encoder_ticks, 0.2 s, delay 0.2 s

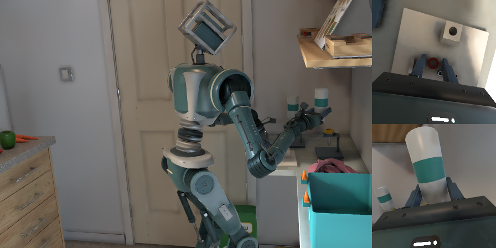R joints -7 41 -13 126 -58 -21 92, 494 -244 259, 95 18 25, 19 -98 0, 55. L joints 37 21 -74 114 -158 81 45, 379 -30 26, 40 -29 -87, -58 -82 0, 38. Torso joints 417. Base. Camera -775 -1600 675, 40 89 -24, 90 -42 -6
1966,2515,1903,3482,1386,1810,3092,55,2472,2282,1207,3344,246,2970,2558,38,417,0,0,2048

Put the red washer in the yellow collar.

1966,2515,1903,3482,1386,1810,3092,52,2471,2283,1206,3343,245,2967,2557,24,417,0,0,2048
